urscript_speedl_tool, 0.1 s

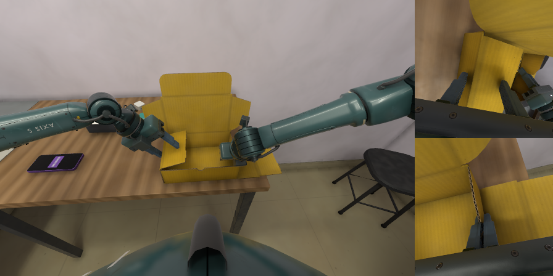R 89 453 380, -4 85 53, 100 0 8, 3. L -127 389 353, 51 84 17, 85 -53 7, 59. Base. Head 0 44. Camera 475, 0 69 72, 100 0 0

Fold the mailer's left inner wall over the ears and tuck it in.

speedl(in_tool([0.000, 0.000, 0.000, 0.00, 0.00, 0.00]), a=5) # right
rq_move(255) # right
speedl(in_tool([0.015, -0.003, 0.036, 0.69, 0.19, 0.11]), a=5) # left
rq_move(125) # left
set_base([0.000, 0.000, 0.00])
set_head([0.00, 0.00])
